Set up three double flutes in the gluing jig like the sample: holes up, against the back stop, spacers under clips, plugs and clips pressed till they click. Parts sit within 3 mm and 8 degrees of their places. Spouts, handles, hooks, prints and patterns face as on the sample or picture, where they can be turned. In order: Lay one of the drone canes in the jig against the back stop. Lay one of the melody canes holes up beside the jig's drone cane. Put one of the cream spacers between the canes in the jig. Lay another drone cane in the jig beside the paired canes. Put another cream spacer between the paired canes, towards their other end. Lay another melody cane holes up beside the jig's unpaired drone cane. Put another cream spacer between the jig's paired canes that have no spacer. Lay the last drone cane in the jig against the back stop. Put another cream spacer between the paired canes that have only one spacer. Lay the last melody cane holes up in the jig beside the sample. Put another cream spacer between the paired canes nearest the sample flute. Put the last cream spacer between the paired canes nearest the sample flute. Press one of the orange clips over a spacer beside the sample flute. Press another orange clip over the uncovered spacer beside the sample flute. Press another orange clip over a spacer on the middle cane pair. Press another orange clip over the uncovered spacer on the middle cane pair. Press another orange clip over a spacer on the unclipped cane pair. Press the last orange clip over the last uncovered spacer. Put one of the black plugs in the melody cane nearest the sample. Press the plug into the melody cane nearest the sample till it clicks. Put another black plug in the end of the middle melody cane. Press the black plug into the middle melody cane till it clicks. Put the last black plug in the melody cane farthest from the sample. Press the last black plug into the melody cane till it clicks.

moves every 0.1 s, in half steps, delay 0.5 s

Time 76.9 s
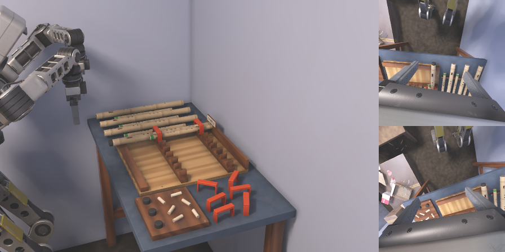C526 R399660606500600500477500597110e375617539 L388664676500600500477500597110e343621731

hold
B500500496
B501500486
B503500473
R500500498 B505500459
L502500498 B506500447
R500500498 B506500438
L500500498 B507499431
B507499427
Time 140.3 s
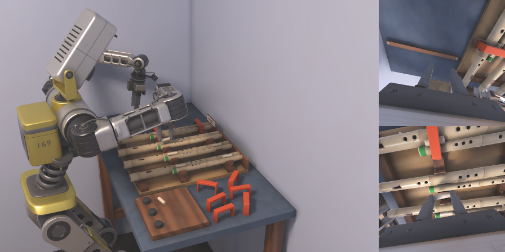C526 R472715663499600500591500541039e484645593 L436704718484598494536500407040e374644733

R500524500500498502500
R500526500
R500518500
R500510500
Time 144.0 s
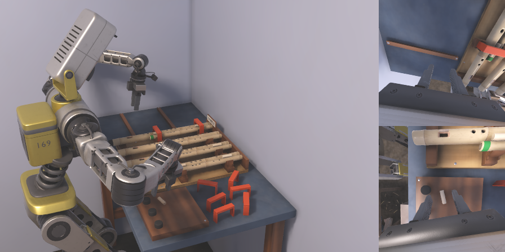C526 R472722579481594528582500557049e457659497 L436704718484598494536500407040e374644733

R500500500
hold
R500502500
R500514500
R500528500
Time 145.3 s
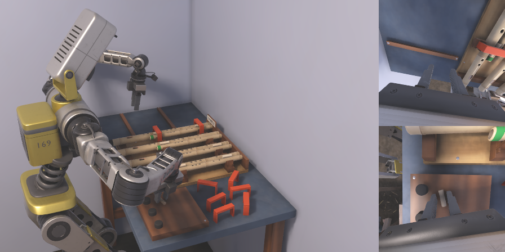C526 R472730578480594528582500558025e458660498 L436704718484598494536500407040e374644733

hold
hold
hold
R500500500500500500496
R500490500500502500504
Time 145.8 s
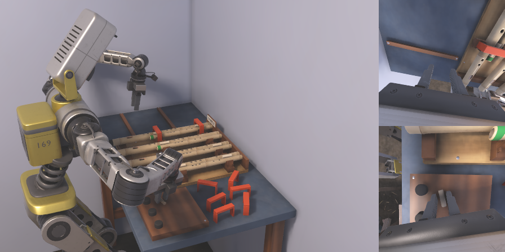C526 R472730578480594528582500558011e458660498 L436704718484598494536500407040e374644733

R500476500500506500500
R505456511500516500500
R513436528500532500500
R524432551500546500500
R535446579500554500500e558474543
R543466598500554500500e581462566
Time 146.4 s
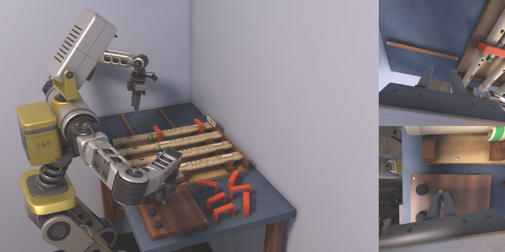C526 R472729578480594528582500557011e458660498 L436704718484598494536500407040e374644733

R547482604500550500500
R547492604502548500500
R547498604502546498500
R547500604502546498500
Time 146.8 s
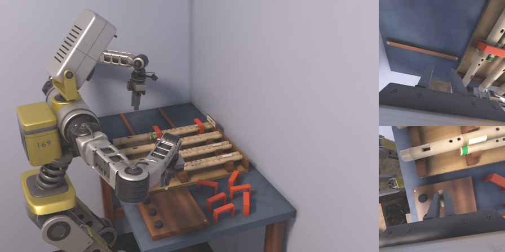C526 R475718584487594531593500538011e459659499 L436704718484598494536500407040e374644733

R546500606500546500500
R547502604500544500500e541482613
R547502604500544498500e531484616
R549500602502546498500e521494617
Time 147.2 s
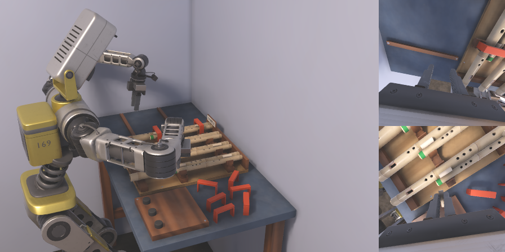C526 R485712608500594534600501497011e477651516 L436704718484598494536500407040e374644733

R547502602502546500500e511498614
R547502602500544500500
R547500602500544498500
R547500602500546498500
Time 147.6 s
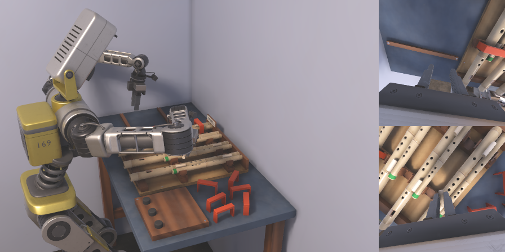C526 R494712628510594532595500469011e488647540 L436703718484598494536500407040e374644733

R549502602500546498500
R544504594500542500500
R537506579502536500500
R533508566502532498500
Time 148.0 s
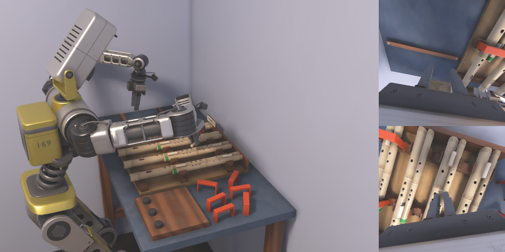C526 R505712653521594526577500437011e491646565 L436704718483598494536500407040e374644733

R526512553500528498500
R520514540500524500500
R512512519500514500500
R506508505
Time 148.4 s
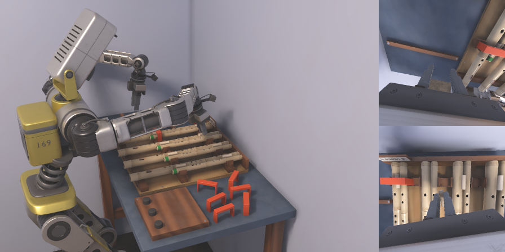C526 R514712672528594519556500417011e485649591 L436704718484598494536500407040e374644733

R504502498
hold
R500502500
R500512498
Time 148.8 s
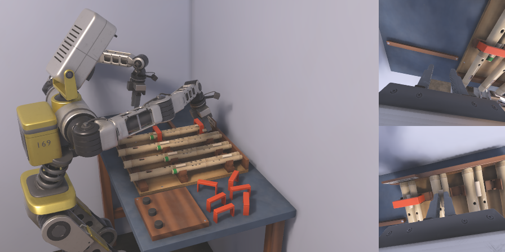C526 R519714684531594513538500407011e473656611 L436704718484598494536500407040e374644733

R500522498500502500500
R500524500
R500520500
R500512500
hold
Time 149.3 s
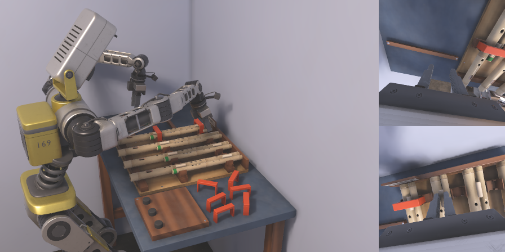C526 R520715685532594512536500407011e471657613 L436704718484598494536500407040e374644733

hold
R500500500500500500540
R500500500500500500540
R500500500500500500540
